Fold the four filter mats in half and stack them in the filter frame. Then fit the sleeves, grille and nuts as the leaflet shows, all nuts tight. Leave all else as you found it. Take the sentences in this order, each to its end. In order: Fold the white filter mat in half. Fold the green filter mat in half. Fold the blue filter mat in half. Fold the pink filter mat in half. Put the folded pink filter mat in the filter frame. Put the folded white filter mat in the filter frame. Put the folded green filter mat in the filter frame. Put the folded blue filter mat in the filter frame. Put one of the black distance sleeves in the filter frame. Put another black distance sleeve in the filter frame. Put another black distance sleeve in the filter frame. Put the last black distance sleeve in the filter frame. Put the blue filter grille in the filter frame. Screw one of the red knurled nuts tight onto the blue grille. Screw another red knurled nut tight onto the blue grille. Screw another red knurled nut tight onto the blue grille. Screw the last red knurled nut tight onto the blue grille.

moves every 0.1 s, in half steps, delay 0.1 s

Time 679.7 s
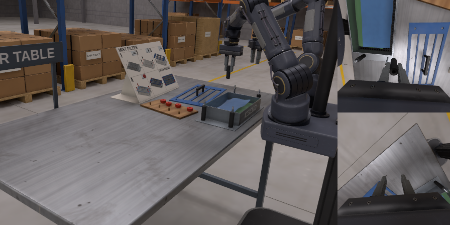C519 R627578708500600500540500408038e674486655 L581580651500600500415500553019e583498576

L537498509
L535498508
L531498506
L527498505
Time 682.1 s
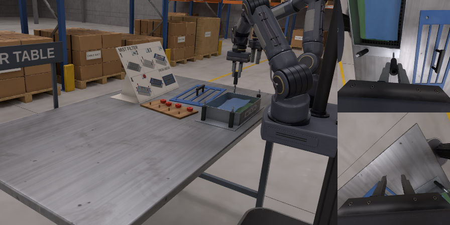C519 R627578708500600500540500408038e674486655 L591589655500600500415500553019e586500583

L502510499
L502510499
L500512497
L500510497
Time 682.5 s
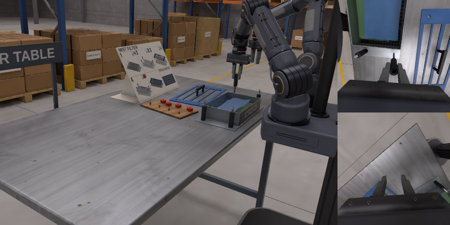C519 R627578708500600500540500408038e674486655 L591591656500600500415500553019e586501584

L500510497
L500510497
L500510497
L500510497
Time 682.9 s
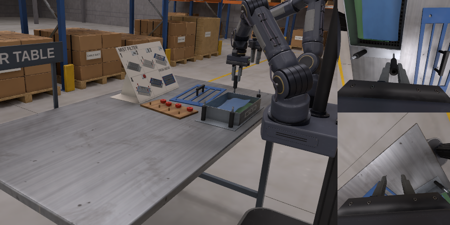C519 R627578708500600500540500408038e674486655 L591594656500600500415500553019e586502584

L500510497
L500510497
L500510497
L500510497
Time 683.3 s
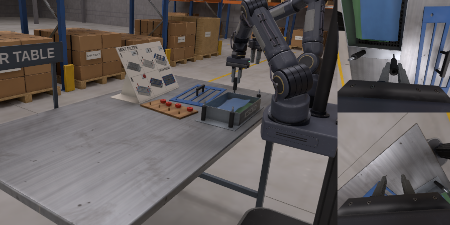C519 R627578708500600500540500408038e674486655 L591596656500600500415500553019e586503585

L500510497
L500510497
L500510497
L500510497
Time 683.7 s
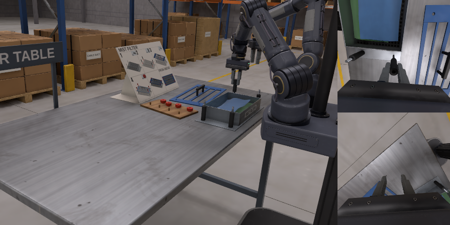C519 R627578708500600500540500408038e674486655 L591599656500600500415500553019e586503586

L500510497
L500510497
L500510497
L502510496
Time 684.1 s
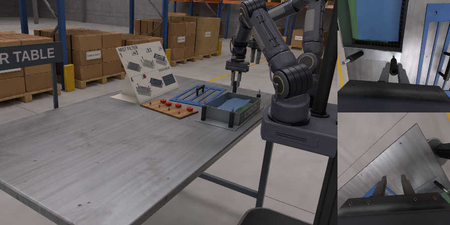C519 R627578708500600500540500408038e674486655 L591601656500600500415500553019e585504587

L502510496
L500510497
L500510497
L500510497
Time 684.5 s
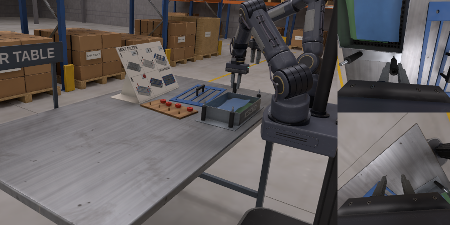C519 R627578708500600500540500408038e674486655 L591604656500600500415500553019e585505588

L500510497
L500510497
L500510497
L500510497
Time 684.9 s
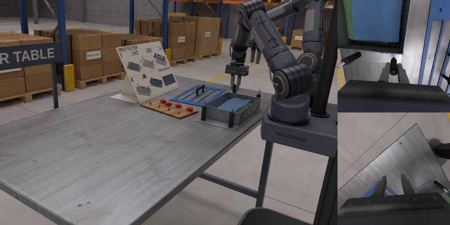C519 R627578708500600500540500408038e674486655 L591606656500600500415500553019e585506589

L500510497
L500510497
L500510497
L500510497
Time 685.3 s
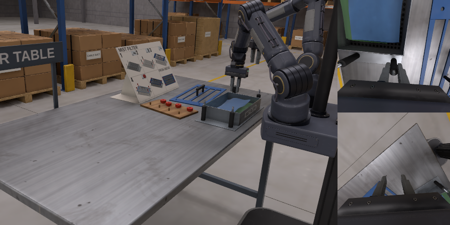C519 R627578708500600500540500408038e674486655 L591608656500600500415500553019e585507590

L500510497
L500510497
L500510497
L500510497
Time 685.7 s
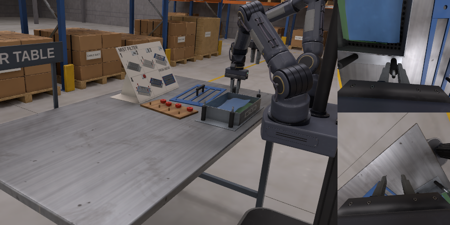C519 R627578708500600500540500408038e674486655 L591611656500600500415500553019e585508591

L500510497
L500510497
L500510497
hold
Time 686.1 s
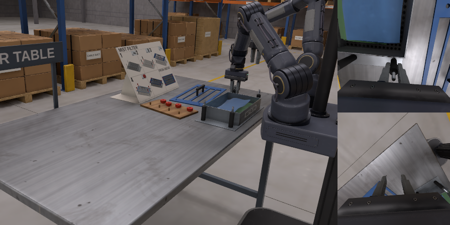C519 R627578708500600500540500408038e674486655 L591612656500600500415500553019e585509591

L500498497
hold
hold
hold
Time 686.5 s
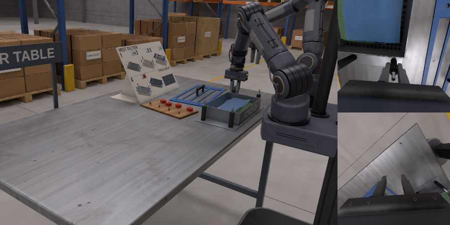C519 R627578708500600500539500408038e674486655 L591612656500600500415500553019e585509591

hold
hold
L500498497500500500515
hold
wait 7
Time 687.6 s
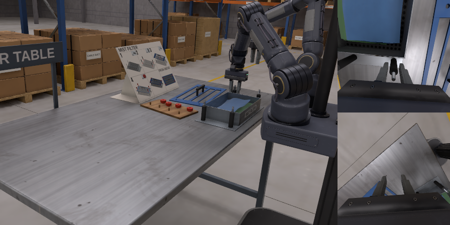C519 R627578708500600500540500408038e674486655 L591612656500600500415500553034e585509591

hold
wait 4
L500482497
L500466497
L500454497
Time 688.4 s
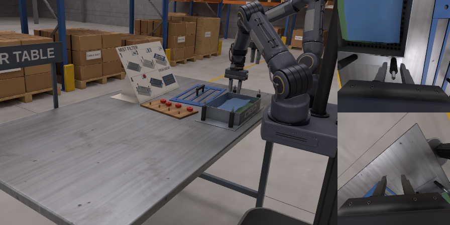C519 R627578708500600500540500408038e674486655 L591610656500600500415500553034e585509591

L500450497
L503448498
L503448498501502502503
L501448494
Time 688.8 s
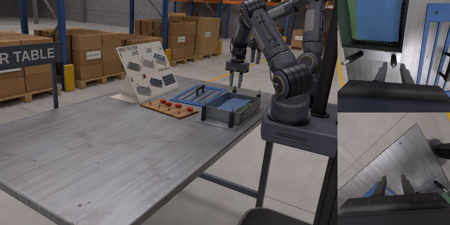C519 R627578708500600500540500408038e674486655 L591600656500600500415500553034e585505587

L498446491500500500507
L494446479
L487444467500500500511
L478442449
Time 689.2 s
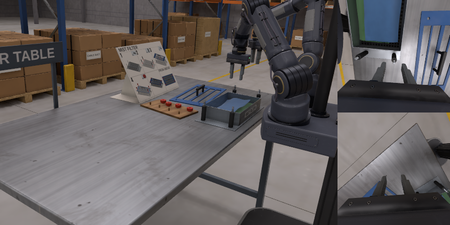C519 R627578708500600500540500408038e674486655 L590589653500600500415500553045e586500582

L476446437500500500505
L473456430
L473470430
L471480431
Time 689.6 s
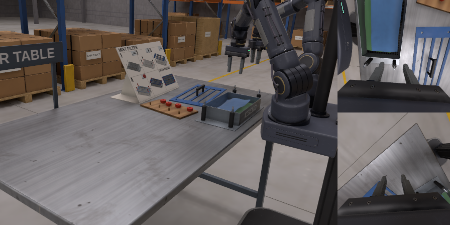C519 R627578708500600500540500408038e674486655 L585579641500600501415499553050e584493569

L472488433
L472492433
L473492430
L471492428
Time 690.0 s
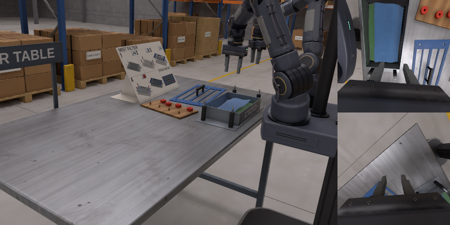C519 R627578708500600500540500408038e674486655 L579577627500600501415499553050e583488556

L470494427500500500497
L470494427
L470494427
L470494427
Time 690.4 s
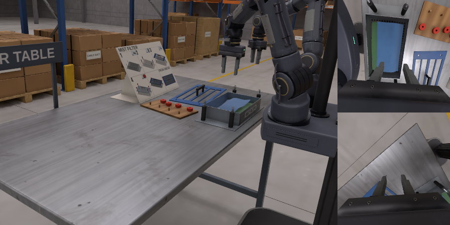C519 R627578708500600500540500408038e674486655 L573576612500600501415499553050e584485542

L470496424
L470496424
L469496425
L469496425
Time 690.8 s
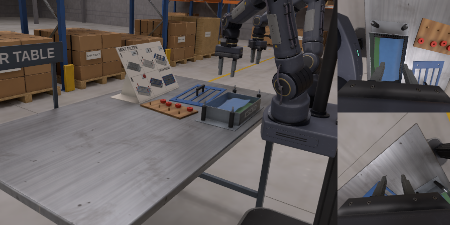C519 R627578708500600500540500408038e674486655 L566575597500600501415499553047e587484530

L470498427
L471498428
L474498431498500501497
L474498434
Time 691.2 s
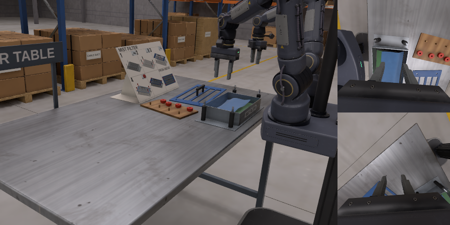C519 R627578708500600500540500408038e674486655 L560575582500600501415499553047e592483519

L475498436
L476498437
L478498443
L479498445
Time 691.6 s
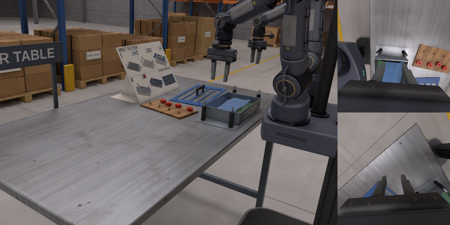C519 R627578708500600500540500408038e674486655 L554575569499600501415499553044e597483513

L480500449
L481500454
L485498458
L492498473500500500500
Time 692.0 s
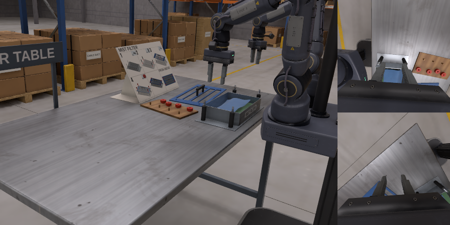C519 R627578708500600500540500408038e674486655 L550575559499600500415499553044e601483510

hold
hold
hold
hold
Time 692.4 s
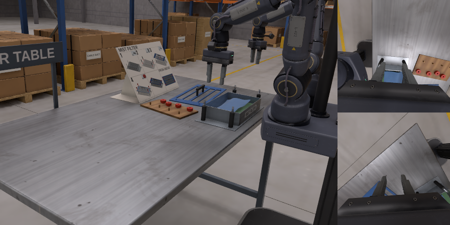C519 R627578708500600500540500408038e674486655 L549575557500600500415499553044e602483509

R488500494500496500503
R473504488500492500500
R460506485500490500500
R455506485500488500500
R451508483500486500500
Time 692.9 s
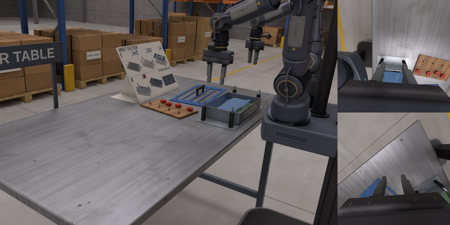C519 R622579707500600500544500410038e672487656 L549575557500600500415499553044e602483509

R450508481500486500500
R443510479501486502500
R437510478501484502500
R434512478500482500500
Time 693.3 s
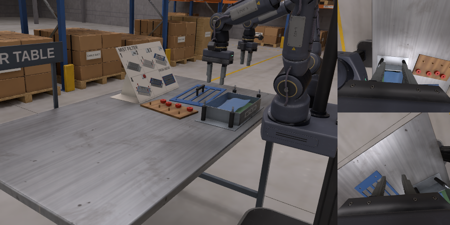C519 R611581703500600500553500415041e666488659 L549575557500600500415499553044e602483509

R431512478500482500500
R429512477500482500500
R427512476500480500500
R426512474500480500500
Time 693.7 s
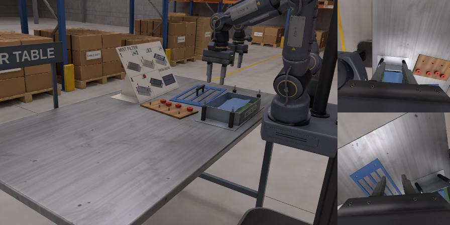C519 R596584699500600500563500422041e657491663 L549575557500600500415499553044e602483509

R427512476501480502500
R427512476501480502500
R427512476501480502503
R429512477500482500500
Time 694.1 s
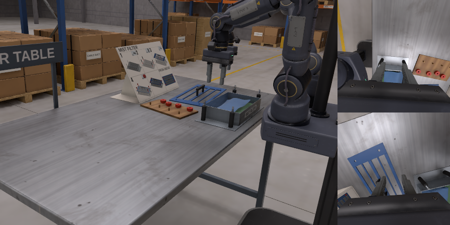C519 R580587694500600500574500433041e646496666 L549575557500600500415499553044e602483509

R429512477498482501500
R434512478500482500500
R437510478501482502500
R440510479501484502500
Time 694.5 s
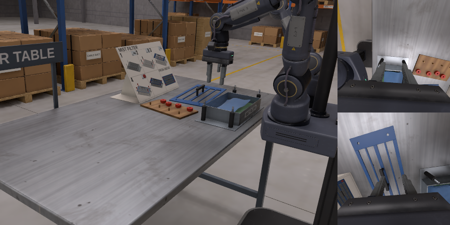C519 R565589689500600500582500443044e635501667 L549575557500600500415499553044e602483509

R445508482500486500500
R451508483500486500500
R455508485500488500500
R460506485501490502500
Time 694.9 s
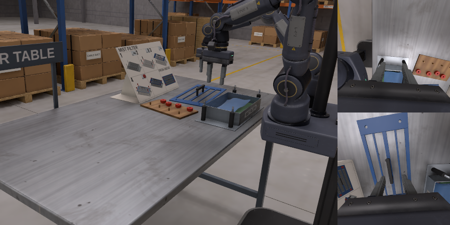C519 R553592685501600500588500453044e625508666 L549575557500600500415499553044e602483509

R466506489500490503500
R479502493
R495500497500498500500
R502498499
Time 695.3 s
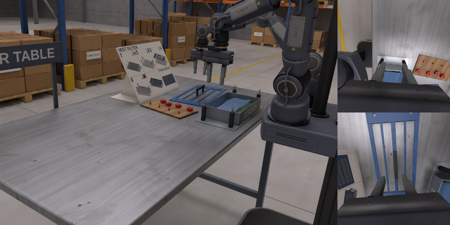C519 R546593683500600500591500458044e620512665 L549575557500600500415499553044e602483509

hold
hold
hold
R507508502
R508518504500502500497
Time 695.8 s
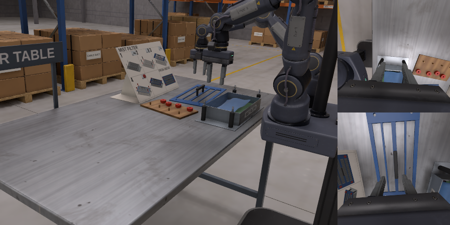C519 R546593683500600500591500458044e619512665 L549575557500600500415499553044e602483509

R511528507
R512534506500502500500
R514540504500502500500
R511542504500502500497
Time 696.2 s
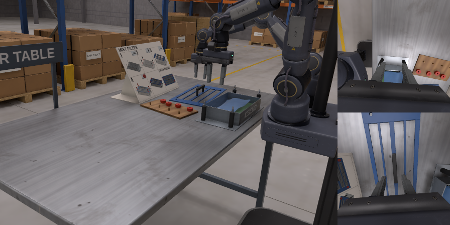C519 R548600684500600500590500457041e619513666 L549575557500600500415499553044e602483509

R508544504498502501500
R507546502
R504544502
R503542500
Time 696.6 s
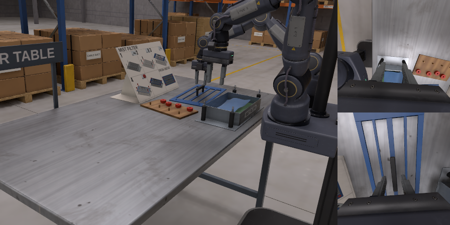C519 R549609685500600499590500456038e618516668 L549575557500600500415499553044e602483509

R502542499
R502538499501500502497
R502530499501500502497
R503524500
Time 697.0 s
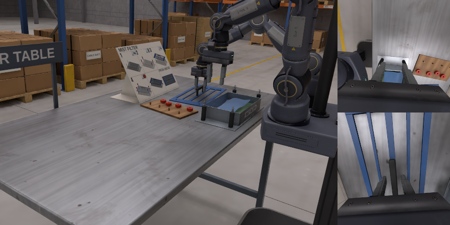C519 R549618685500600500590500456038e616520670 L549575557500600500415499553044e602483509

R503514500
hold
R502498499
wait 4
R502498499500500500472
hold
hold
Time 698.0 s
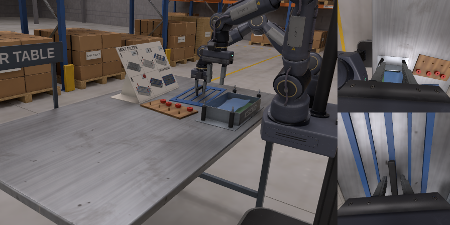C519 R549620685499600500590500456035e615521670 L549575557500600500415499553044e602483509

hold
hold
hold
hold
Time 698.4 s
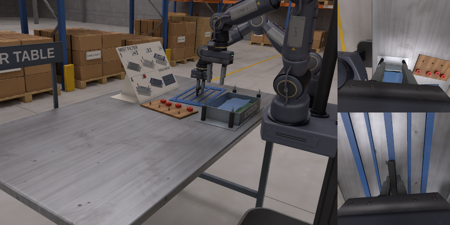C519 R549620685500600500590500456014e615521670 L549575557500600500415499553044e602483509

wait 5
R503494500
R501488502
R500482500
R502478499
R502476499
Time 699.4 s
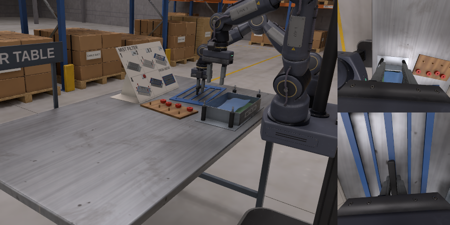C519 R549619685500600500590500456014e616521670 L549575557500600500415499553044e602483509

R502472499502502499500
R500472500
R502474499500500500500
R502480499
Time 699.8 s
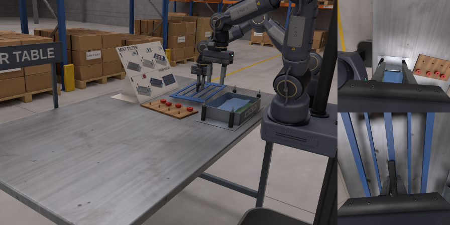C519 R549614685500600500589500455014e616518669 L549575557500600500415499553044e602483509

R502482499
hold
hold
hold
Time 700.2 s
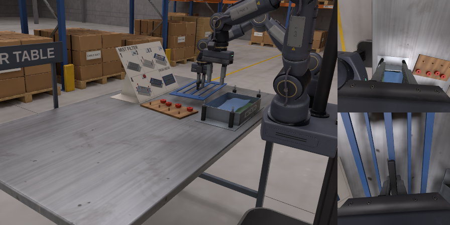C519 R549612685500600500590500456014e617517669 L549575557500600500415499553044e602483509

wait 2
R503484500 L502498499500500500460
R502474499 L502498499500500500460
R500466497500500500500 L502498499500500500460
R502466496 L503500500500500500460
R503462498
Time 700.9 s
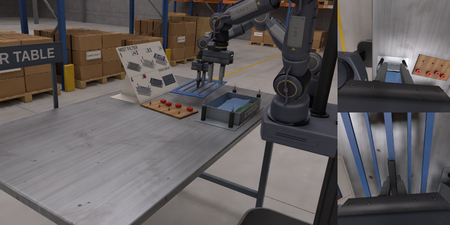C519 R549608685500600500590500456014e618516668 L549575557500600500415500553026e602483509

R505462496
R503460495 L502498499
R504464492
R504464492
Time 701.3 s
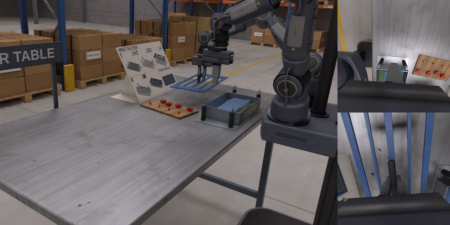C519 R550601684500600500590500456014e620513667 L549575557500600500415500553000e602483509

R505466491
R505470491
R506474488500502500500
R507480487
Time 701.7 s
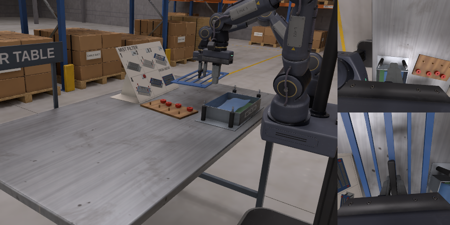C519 R550595683500600500590500456014e622509666 L549575557500600500415500553000e602483509

R508484484
R509486480
R512486473
R515486468500502500500
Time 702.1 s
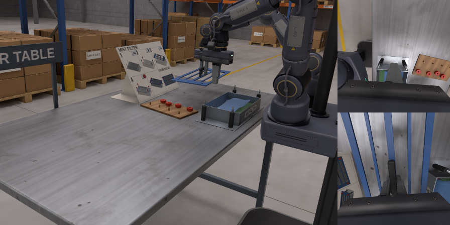C519 R551592680500600500589500455014e624507664 L549575557500600500415500553000e602483509

R517486464
R519488460
R521488455
R523490451500502500500
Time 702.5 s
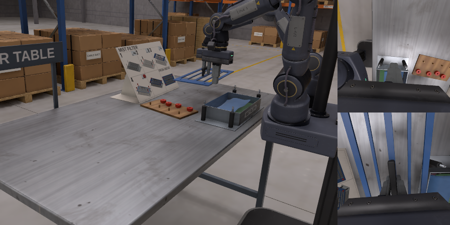C519 R554590672500600500589500454014e627503662 L549575557500600500415500553000e602483509

R524488450
R526490446500502500500
R525490445500502500500
R525492445
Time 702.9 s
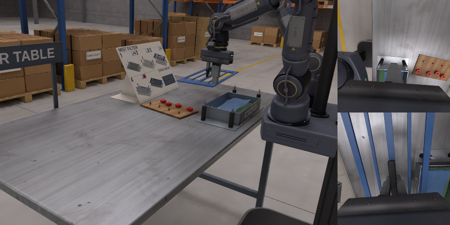C519 R559588662500600500588500453014e631498658 L549575557500600500415500553000e602483509

R525492445
R525494447500502500500
R525494447
R524494450500502500500
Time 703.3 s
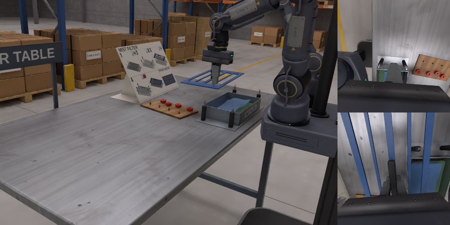C519 R564588651500600500587500451014e634494654 L549575557500600500415500553000e602483509

R523494451
R523496451499502498500
R523498449
R523498446498502501500
